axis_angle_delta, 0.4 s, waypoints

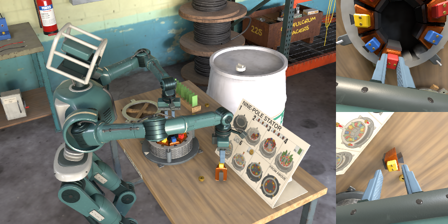R 607 -251 123, 0 -1 -100, -22 -98 1, 39. L 423 87 118, 0 0 -100, -98 18 0, 20. Base. Camera 279 -1450 1130, 7 85 -53, 99 -12 -5

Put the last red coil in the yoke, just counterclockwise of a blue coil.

right position: 0.0 0.0 0.0
left position: -0.1 0.0 -0.8; rotation: -0.56 0.29 0.78 0.1; gripper: 0.0
base: 0.0 0.0 0.0
